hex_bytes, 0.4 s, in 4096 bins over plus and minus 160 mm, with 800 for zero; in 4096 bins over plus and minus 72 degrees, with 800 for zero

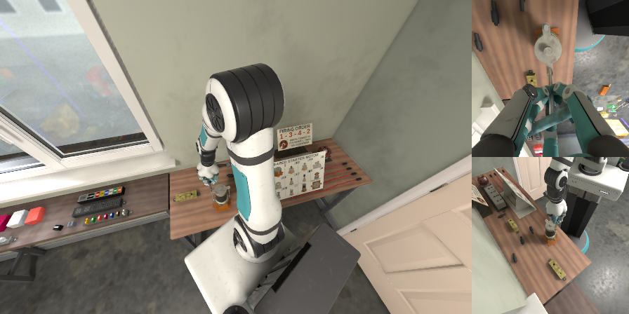R -139 702 429, -9 99 -5, -68 -10 -73, 1, tips 0 -10 147, 11 -5 148, 7 6 147, -3 5 148, -6 -3 149. Base. Camera 1008, 0 76 64, 100 0 0

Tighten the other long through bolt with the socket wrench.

7FC7FD841800800800D198008008008007FF80080180C80080080080080D7E2801800800800
